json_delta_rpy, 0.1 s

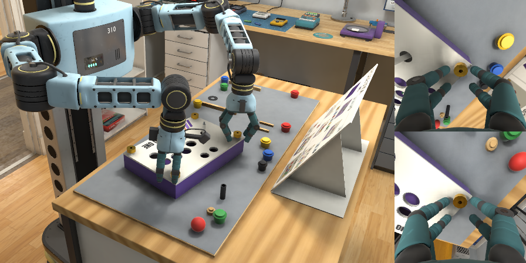R 547 -162 83, -7 -5 -100, 61 -79 0, 35, tips 18 -26 131, 19 26 131, -19 25 131, -19 -25 131. L 580 103 85, 5 -7 -100, 79 61 0, 35, tips 18 25 131, 19 -26 131, -19 -25 131, -19 25 131. Base. Camera 1082 -743 679, -52 68 -52, 78 63 3

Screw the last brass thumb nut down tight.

{"right": {"position": {"x": 3.8, "y": -1.8, "z": -0.1}, "rotation": {"roll": -0.2, "pitch": -0.1, "yaw": 12.7}, "grip": 0.32}, "left": {"position": {"x": 1.3, "y": 3.4, "z": -0.1}, "rotation": {"roll": 0.0, "pitch": 0.0, "yaw": 12.3}}}
